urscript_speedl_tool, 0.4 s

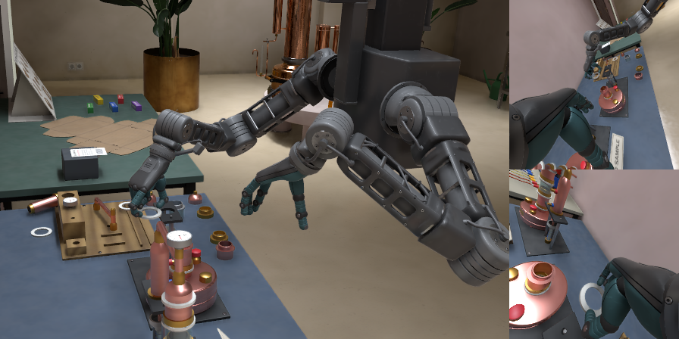R -224 658 1434, 0 100 5, -59 4 -80, 32, tips 16 15 109, 16 79 108, 6 45 63, -11 42 57. L 71 518 1149, 0 100 0, 82 0 -58, 96, tips 15 12 123, 21 -106 124, 4 -106 125, -13 -107 122. Base. Camera 851, 2 35 94, 100 -5 0

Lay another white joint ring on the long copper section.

speedl(in_tool([0.215, 0.019, 0.001, -0.06, 0.07, -0.18]), a=5) # right
rq_move(209) # right
set_thumb([0.000, 0.000, 0.000]) # right
set_index([0.000, 0.000, 0.000]) # right
set_middle([0.000, 0.000, 0.000]) # right
set_ring([0.000, 0.000, 0.000]) # right
speedl(in_tool([0.000, 0.000, 0.000, 0.00, 0.00, 0.00]), a=5) # left
rq_move(0) # left
set_thumb([0.000, 0.000, 0.000]) # left
set_index([0.000, 0.000, 0.000]) # left
set_middle([0.000, 0.000, 0.000]) # left
set_ring([0.000, 0.000, 0.000]) # left
set_base([0.000, 0.000, 0.000])
